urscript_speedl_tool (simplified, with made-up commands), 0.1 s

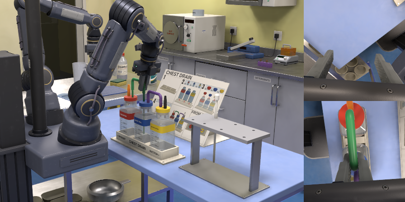R -35 418 1764, -18 96 24, 79 -1 61, 11. L -267 392 2038, 0 100 -1, -12 -1 -99, 74. Base. Camera 1534, 0 26 97, 100 -1 0

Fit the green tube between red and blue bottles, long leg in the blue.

right: speedl(in_tool([-0.006, -0.001, 0.018, 0.00, 0.00, 0.00]), a=5)
right: rq_move(238)
left: speedl(in_tool([0.000, 0.000, 0.000, 0.00, 0.00, 0.00]), a=5)
left: rq_move(83)
set_base([0.000, 0.000, 0.00])
